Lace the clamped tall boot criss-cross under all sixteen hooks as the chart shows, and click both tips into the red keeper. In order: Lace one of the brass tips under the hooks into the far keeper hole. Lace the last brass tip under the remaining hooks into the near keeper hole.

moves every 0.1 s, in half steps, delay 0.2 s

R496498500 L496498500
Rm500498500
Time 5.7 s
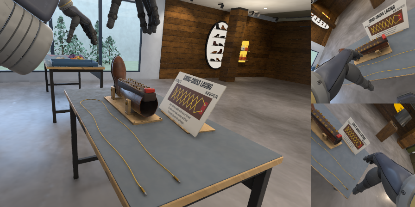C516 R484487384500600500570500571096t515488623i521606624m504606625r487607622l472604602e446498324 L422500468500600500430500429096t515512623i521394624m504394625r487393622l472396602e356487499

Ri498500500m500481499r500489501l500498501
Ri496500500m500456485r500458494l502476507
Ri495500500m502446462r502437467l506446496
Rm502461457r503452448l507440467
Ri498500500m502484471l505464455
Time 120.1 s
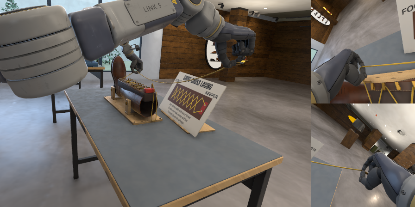C516 R559506384546587519580450534000t518539606i519553608m506545562r490543556l478541551e466501307 L474546563500600500434500425000t517460606i520451608m507455563r490457556l478458551e383507516

hold
hold
hold
hold
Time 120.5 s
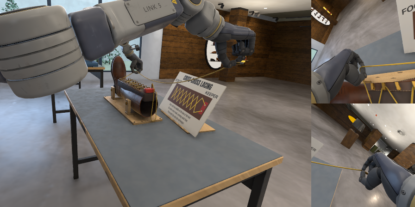C516 R559506384546587519580450534000t518539606i519553608m506545562r490543556l478541551e466501307 L474546563500600500434500425000t517460606i520451608m507455563r490457556l478458551e383507516

hold
hold
hold
hold
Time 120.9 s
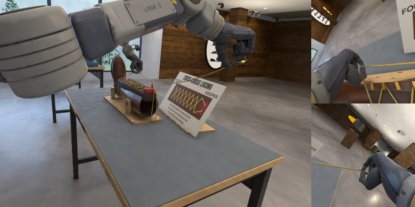C516 R559506384546587519580450534000t518539606i519553608m506545562r490543556l478541551e466501307 L474546563500600500434500425000t517460606i520451608m507455563r490457556l478458551e383507516

hold
hold
hold
hold
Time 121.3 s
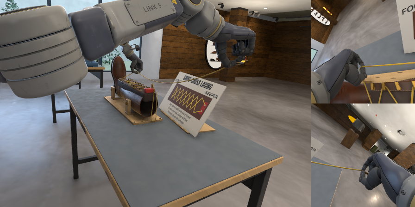C516 R559506384546587519580450534000t518539606i519553608m506545562r490543556l478541551e466501307 L474546563500600500434500425000t517460606i520451608m507455563r490457556l478458551e383507516

hold
hold
hold
hold
Rt502519490i506477475
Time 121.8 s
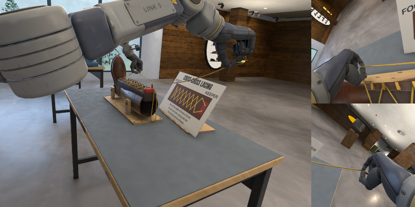C516 R559506384546587519580450534000t518539606i519553608m506545562r490543556l478541551e466501307 L474546563500600500434500425000t517460606i520451608m507455563r490457556l478458551e383507516

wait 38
R499498494 L506536499500496500500
R501498494 L514574502500492500500
R500502498 L514586500e522540496
L510572495e512528497
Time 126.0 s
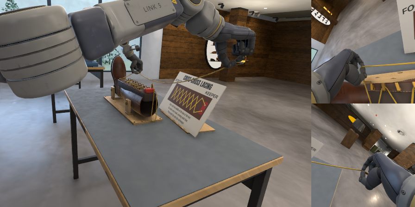C516 R559506383546587519580450534000t518538606i519553608m506545562r490543556l478541551e466501307 L475551563500600500436500423000t517460606i520451608m507455563r490457556l478458551e385511516

R504502483500502500500 L514540476
R514500464502508500500 L520508460
R519500456502510500500 L525488449
R520502460500508500500e495498494 L524484445
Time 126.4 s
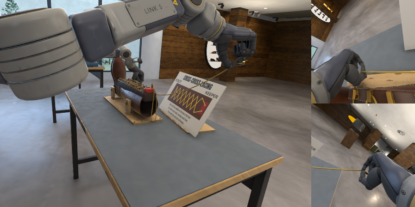C516 R560507382546587519580451534000t518538606i519553608m506545562r490543556l478541551e466502307 L478564562500600500437500422000t517460606i520451608m507455563r490457556l478458551e386515516

R515502470500506500500 L524476447
R510502479500506498500 L521466451
R504502485 L512448459500506500500
R503500490500502500500 L500434464500512500500e500466500
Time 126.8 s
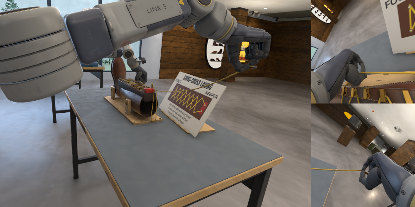C516 R564507374547587517582450529000t518538606i519553608m506545562r490543556l478541551e465502305 L484561551500600500437500422000t517460606i520451608m507455563r490457556l478458551e389514515

R501500492 L478432462500520500500
R499500494 L455442457500530500500
R498502496 L435460455498534500500
R494502503 L423476456498534500500e421506513
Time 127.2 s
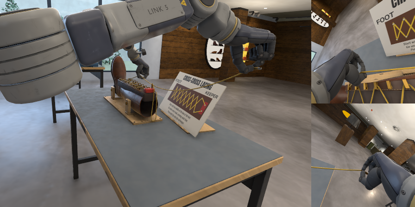C516 R566508372547587516582450527000t518538606i519553608m506545562r490543556l478541551e465502305 L484548542500600501430501428000t517460606i520451608m507455563r490457556l478458551e387507515

R489502513500498500500 L413492461498534500500e410512508
R486502522500496500500 L406500468500536500500e406522502
R478502535500492500500 L402506483498536500500e403532494
R473500545500488500500 L401510497498534500500e410534488
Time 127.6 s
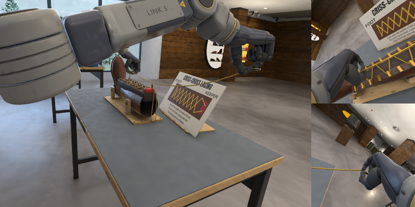C516 R565509373547587516582450527000t518538606i519553608m506545562r490543556l478541551e465503305 L469543533500600501415501448000t517460606i520451608m507455563r490457556l478458551e368508518

R469502552500488500500 L410518506498534500500e420542483
R469502552500488500500 L424528508498534500500e442542482
R478504535500492500500 L449548508498520502500e462546484
R488502517500496500500 L470566503500506502500e476540486
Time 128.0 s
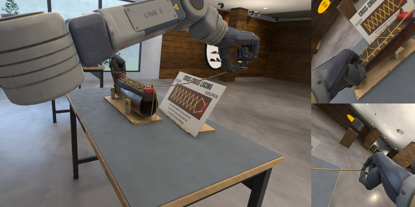C516 R560509382546587519580450533000t518538606i519553608m506545562r490543556l478541551e466503306 L448545531501600501404501472000t517460606i520451608m507455563r490457556l478458551e348516515

R493502509500496500500 L487574495500502500500e485540488
R495502507 L497568488
R501502492502502500500 L509540475
R510500477500506500500 L520510462
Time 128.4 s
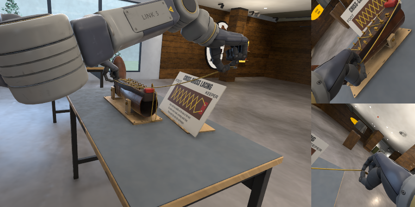C516 R556510388545587521578450537000t518538606i519553608m506545562r490543556l478541551e467503307 L441558532500600500402500481000t517460606i520451608m507455563r490457556l478458551e341525512

R514500466500506500500 L527492451
R516502466500506500500 L531484448e530484513
R513502470500506500500 L531476450e532476515
R510502477500506500500 L529468455500498500500
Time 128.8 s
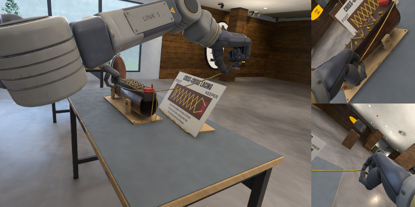C516 R558510385545587520579450535000t518538606i519553608m506545562r490543556l478541551e467504307 L445563525500600500402500481000t517460606i520451608m507455563r490457556l478458551e343528512

R506502483 L527450467500494500500
R503502488500502498500 L526434481500488500500
R501500490500502498500 L542434497500478500500
R501502492500502500500 L558442514500472500500e572446514
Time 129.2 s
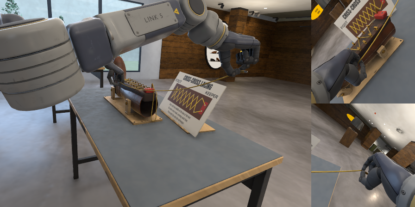C516 R561511380546587518581451532000t518538606i519553608m506545562r490543556l478541551e466505306 L452556516500600500402500479000t517460606i520451608m507455563r490457556l478458551e349522515

L572460530500468500500e580450511
R498502502 L575476544500466500500e583464503
R491502511500498500500e500496502 L574490554502466498500e582480499
R484502522500494500500e505496506 L567498565502466498500e576484492
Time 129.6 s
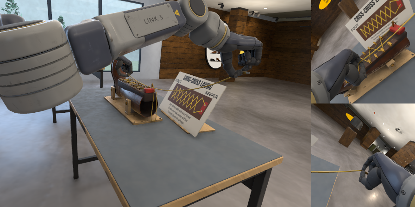C516 R562512378547587518581450531000t518538606i519553608m506545562r490543556l478541551e466505305 L464544519500600500408500460000t517460606i520451608m507455563r490457556l478458551e364511518

R477500533500492500500e503500506 L556506574502466500500
R473500543500490500500e505502510 L545510582502466500500
R469500550500488500500e507502513 L533520579502464500500
R471500547500488500500e507502513 L521524568502466498500
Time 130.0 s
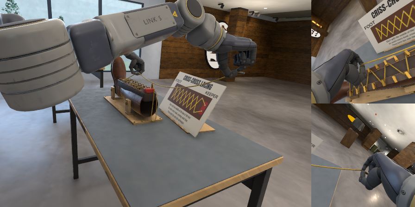C516 R559513383546587519580450534000t518538606i519553608m506545562r490543556l478541551e466505306 L479543532500600500421500438000t517460606i520451608m507455563r490457556l478458551e380507517

R481500528 L509518541502480498500
L500506514
hold
hold
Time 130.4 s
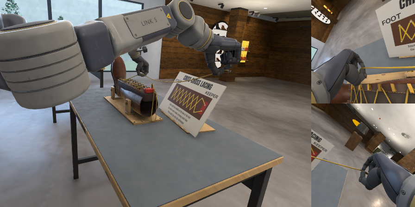C516 R554513392544587522577450540000t518538606i519553608m506545562r490543556l478541551e467505308 L485547547500600500437500422000t517460606i520451608m507455563r490457556l478458551e389507515

hold
hold
hold
hold
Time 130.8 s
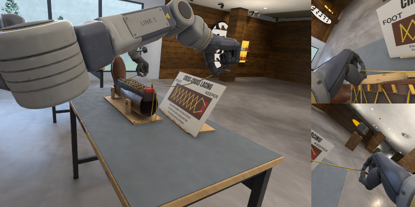C516 R554513392544587523577450540000t518538606i519553608m506545562r490543556l478541551e467505308 L484547547500600500437501422000t517460606i520451608m507455563r490457556l478458551e389507515

R496498498
hold
hold
L498498500
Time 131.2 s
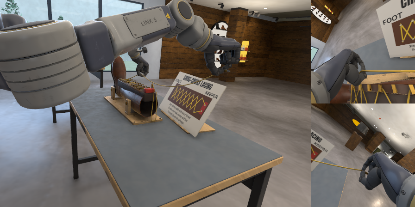C516 R554513392544587523577450540000t518538606i519553608m506545562r490543556l478541551e467505308 L484547547500600500437501422000t517460606i520451608m507455563r490457556l478458551e389508515

hold
L498498498
hold
hold
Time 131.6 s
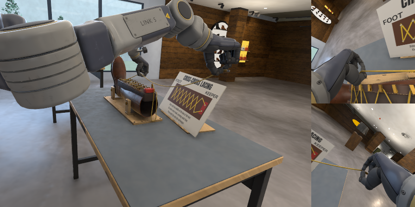C516 R554513392544587523577450540000t518538606i519553608m506545562r490543556l478541551e467505308 L484547547500600500437501422000t517460606i520451608m507455563r490457556l478458551e389508515

hold
hold
hold
hold
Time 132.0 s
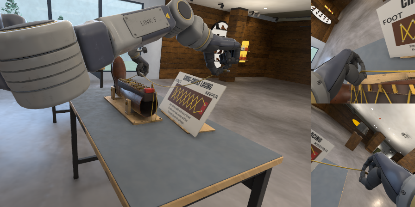C516 R554513392544587523577450540000t518538606i519553608m506545562r490543556l478541551e467505308 L484547547500600500437501422000t517460606i520451608m507455563r490457556l478458551e389508515

hold
hold
hold
hold
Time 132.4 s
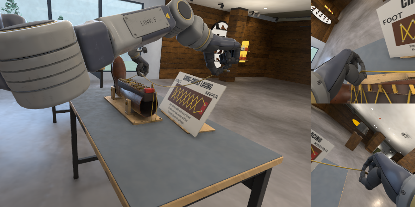C516 R554513392544587523577450540000t518538606i519553608m506545562r490543556l478541551e467505308 L484547547500600500437501422000t517460606i520451608m507455563r490457556l478458551e389508515

hold
hold
hold
hold
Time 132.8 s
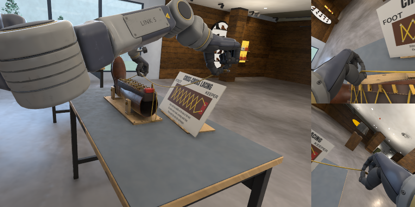C516 R554513392544587523577450540000t518538606i519553608m506545562r490543556l478541551e467505308 L484547547500600500437501422000t517460606i520451608m507455563r490457556l478458551e389508515

hold
hold
hold
hold
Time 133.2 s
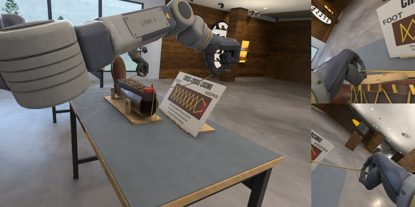C516 R554513392544587523577450540000t518538606i519553608m506545562r490543556l478541551e467505308 L484547547500600500437501422000t517460606i520451608m507455563r490457556l478458551e389508515

hold
hold
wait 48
R496500502500498500500 L501530506
R494500505 L503562512
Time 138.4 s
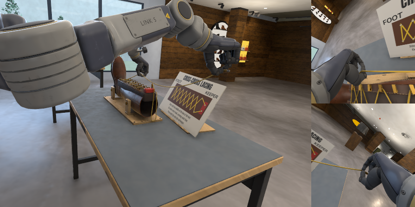C516 R554513392544587523577450540000t518538606i519553608m506545562r490543556l478541551e467505308 L484547547500600500437501422000t517460606i520451608m507455563r490457556l478458551e389508515

R495502507500498500500 L505578508
R495502507 L508570497e510534495
R501502490502502500500 L514540476e515514494
R511502473502506500500 L520508460
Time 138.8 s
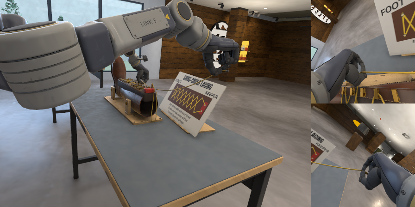C516 R553513393544587523577450541000t518538606i519553608m506545562r490543556l478541551e467505308 L486561548500600500437500422000t517460606i520451608m507455563r490457556l478458551e390514514

R516502462500508500500 L525490449
R516500464500508500500 L524482445
R513502470500506500500 L524476447
R510502479500504500500 L521468451
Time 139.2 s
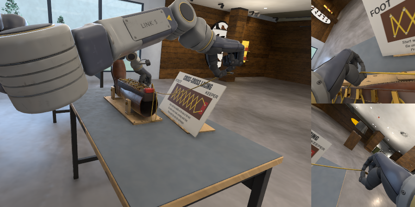C516 R556514388545587521578450537000t518538606i519553608m506545562r490543556l478541551e467506307 L491563540500600500437501422000t517460606i520451608m507455563r490457556l478458551e393515513

R504500485 L512448459500506500500e519470494
R503500490500502498500 L500432466500512500500e504464500
R499500492500502498500 L478432462500520500500e477468509
R499502494 L455444457498528500500
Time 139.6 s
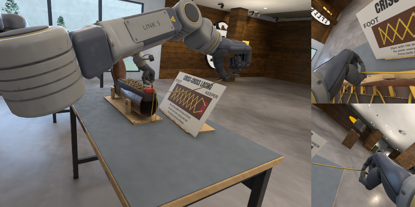C516 R559515384545587520579450535000t518538606i519553608m506545562r490543556l478541551e466506306 L495554530500600501435501424000t517460606i520451608m507455563r490457556l478458551e397511512

R498502498 L435460455498534500500
R496498504 L423474456500536500500
R489502513500498500500 L411492461500534502500e412514520
R484502522500496500500e503498506 L406500468498534502500e407516514
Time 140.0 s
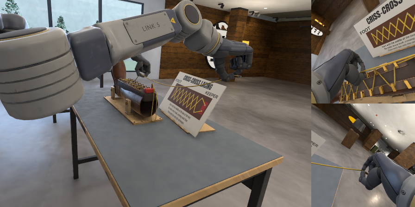C516 R559515383546587520579450535000t518538606i519553608m506545562r490543556l478541551e466507305 L485543521501600501420501440000t517460606i520451608m507455563r490457556l478458551e388507515

R478502535500492500500e505498510 L402506483498536500500e402522509
R473502547500488500500e510500517 L401512495498536500500
R470500554500488500500 L410518506498534500500
R469502550500488500500 L425528510498532500500
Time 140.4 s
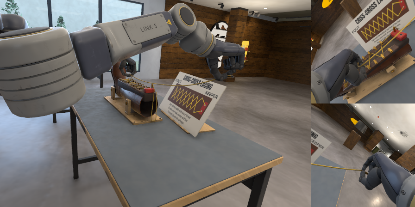C516 R555516389545587522578450538000t518538606i519553608m506545562r490543556l478541551e467507306 L464544515501600501407501463000t517460606i520451608m507455563r490457556l478458551e367510518

R478502535500492500500 L449548508498522500500
R488502517500496500500 L470564503
R493502509 L487574495e485540490
R493502507500498500500 L497570488e493534491
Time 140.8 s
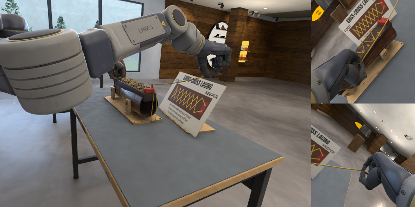C516 R550516399543587525575450544000t518538606i519553608m506545562r490543556l478541551e468507309 L450552517501600500402501481000t517460606i520451608m507455563r490457556l478458551e350520515

R501502492500500500500 L509540475e512516499
R510502477502504500500 L520508460
R514502466502506500500 L527492451
R516502466500506500500e497496494 L531486448
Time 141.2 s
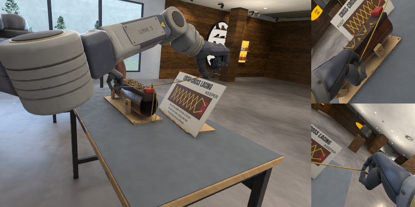C516 R550517398543587525575450543000t518538606i519553608m506545562r490543556l478541551e468508309 L452563512501600500402501481000t517460606i520451608m507455563r490457556l478458551e349527514

R515502470500506500500 L531476450
R510500477500506500500 L529466455
R506502483 L527450467500494500500
R503500488500502500500 L526434481500486500500e549452511
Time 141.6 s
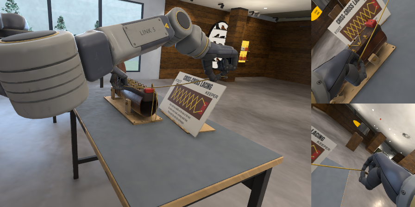C516 R554518393544587523577450540000t518538606i519553608m506545562r490543556l478541551e467507307 L458560503500600500402500481000t517460606i520451608m507455563r490457556l478458551e356525516

R501502490500502500500 L540434500500478500500e561446507
R501500490 L558442514500472500500e577452502
R501502494 L572460530500468500500e582458497
R498502500 L577478542500466500500e580470491
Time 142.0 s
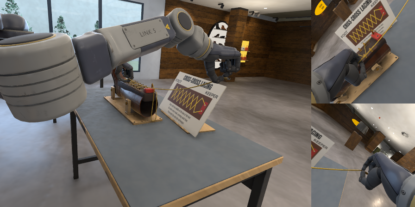C516 R555518390544587523578450539000t518538606i519553608m506545562r490543556l478541551e467508307 L467547501500600500405500469000t517460606i520451608m507455563r490457556l478458551e367516518

R491502511500498500500 L574490554502466500500e575478486
R484502522500496500500 L567500565502466500500e570488482
R478502535500492500500 L557506576502466498500e561494483
R473498545500490498500 L545508582502466498500e550494482
